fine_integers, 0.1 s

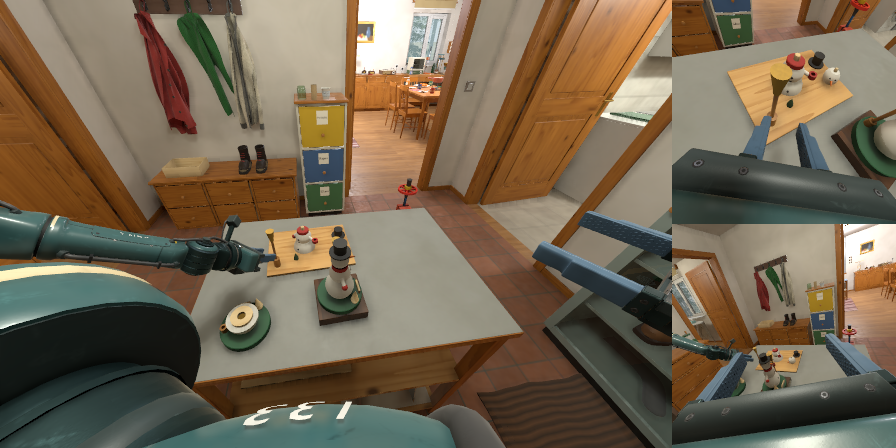R 409 -124 418, 54 84 -7, 84 -55 -2, 110. L 426 430 116, 76 -4 -65, -5 -100 1, 36. Base. Camera 106 38 593, 70 35 -62, 45 -89 0
40927,-12363,41812,-16889,-8983,-15624,11000,42609,43041,11606,28289,-657,13046,3589,0,0,0

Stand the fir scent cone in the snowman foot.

40929,-12346,41844,-16891,-8985,-15620,11000,42655,40121,10999,28836,1572,13441,3589,-2,6,2
